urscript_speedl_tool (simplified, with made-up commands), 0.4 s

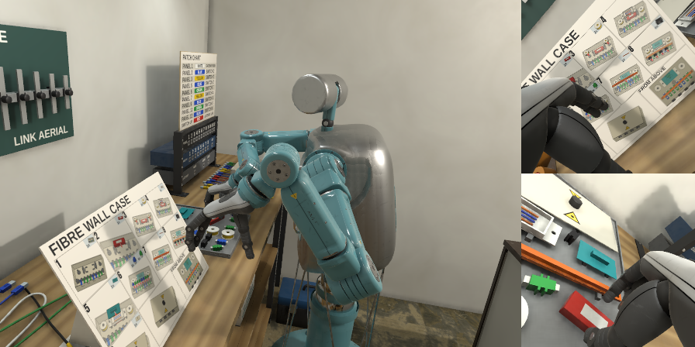R -118 534 1192, -10 99 7, -85 -12 52, 24, tips 15 20 124, 15 75 126, 6 44 74. L -49 375 664, 0 100 0, 98 0 -22, 96, tips 15 12 123, 21 -106 124, 4 -106 125. Base. Camera 574, 2 30 95, 100 -8 0

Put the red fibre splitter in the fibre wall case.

right: speedl(in_tool([0.000, -0.004, 0.031, -0.01, 0.01, 0.00]), a=5)
right: rq_move(191)
right: set_thumb([0.000, 0.000, 0.000])
right: set_index([0.000, 0.000, 0.000])
right: set_middle([0.000, 0.000, 0.000])
left: speedl(in_tool([0.000, 0.000, 0.000, 0.00, 0.00, 0.00]), a=5)
left: rq_move(0)
left: set_thumb([0.000, 0.000, 0.000])
left: set_index([0.000, 0.000, 0.000])
left: set_middle([0.000, 0.000, 0.000])
set_base([0.000, 0.000, 0.000])
